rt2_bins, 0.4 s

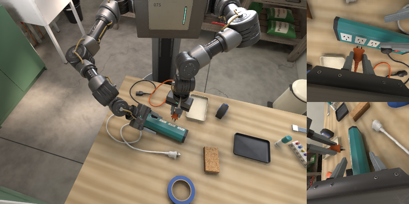R 640 -52 863, 8 77 -63, 86 -37 -35, 68. L 587 41 881, 12 -6 -99, -40 -92 0, 26. Base. Camera 1014 -47 1667, -53 -3 -85, -4 100 -1

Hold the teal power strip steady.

0 128 130 123 126 127 128 98 130 127 124 128 128 128 255 128 128 128
